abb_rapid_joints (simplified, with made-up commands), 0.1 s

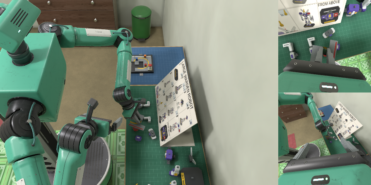R joints 44 62 -1 140 -67 86 -5, 371 -218 464, 27 70 -66, 96 -28 10, 110. L joints 69 24 -97 114 -139 76 74, 503 -12 89, 40 -18 -90, -40 -92 1, 14. Torso joints 702. Base. Camera 483 -647 1186, 2 60 -80, 100 -3 0
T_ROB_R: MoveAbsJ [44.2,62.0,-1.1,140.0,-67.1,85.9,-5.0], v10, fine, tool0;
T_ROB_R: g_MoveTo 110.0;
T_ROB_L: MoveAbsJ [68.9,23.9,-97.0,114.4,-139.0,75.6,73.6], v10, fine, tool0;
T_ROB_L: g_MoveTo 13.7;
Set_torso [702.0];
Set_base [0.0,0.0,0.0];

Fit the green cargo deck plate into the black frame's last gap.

T_ROB_R: MoveAbsJ [44.2,62.0,-1.0,140.0,-67.0,86.0,-5.1], v10, fine, tool0;
T_ROB_L: MoveAbsJ [70.2,33.3,-98.2,118.4,-136.6,67.8,61.9], v400, fine, tool0;
T_ROB_L: g_MoveTo 0.0;
Set_base [-0.1,0.1,0.0];
